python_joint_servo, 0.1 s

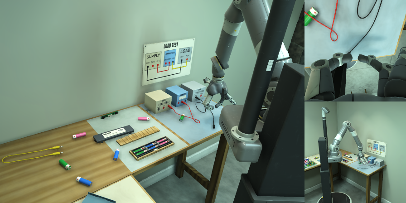R joints -35 32 -21 127 6 26 61, 476 87 97, 5 -10 -99, 45 -89 11, 14, tips 0 -20 158, 30 125 157, 0 17 160, -30 122 159. Torso joints 835. Base. Camera -712 508 753, 88 -5 -47, -2 -100 6
arm.servo_j([-0.613, 0.550, -0.375, 2.217, 0.111, 0.453, 1.069])
arm.gripper.move(0.014)
arm.move_thumb(0.000, -0.020, 0.158)
arm.move_index(0.030, 0.125, 0.157)
arm.move_middle(0.000, 0.017, 0.160)
arm.move_ring(-0.030, 0.122, 0.159)
torso.move(0.835)
base.move(0.000, 0.000, 0.000)

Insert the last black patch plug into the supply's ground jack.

arm.servo_j([-0.690, 0.584, -0.444, 2.247, 0.235, 0.465, 1.304])
arm.move_thumb(0.000, -0.019, 0.157)
arm.move_index(0.030, 0.124, 0.157)
arm.move_ring(-0.030, 0.126, 0.156)
